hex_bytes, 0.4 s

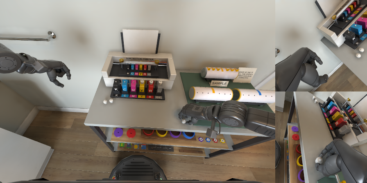R 242 541 240, 0 100 0, -72 0 69, 7, tips 15 31 124, 15 63 125, 7 44 71, -10 40 62, -21 40 56. L -341 373 363, 1 100 0, -27 1 -96, 21, tips 15 -22 124, 15 -72 126, 7 -44 74, -10 -40 66, -21 -39 59. Base. Head 0 50. Camera 565, 0 78 63, 100 0 0

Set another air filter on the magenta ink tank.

849B0E64B7F27F28C0FFF8008008008008008008018027DA8028047DE7F98087DD8048087FC800800800C8F800800800800800800800800800800800800800800800800800800800800
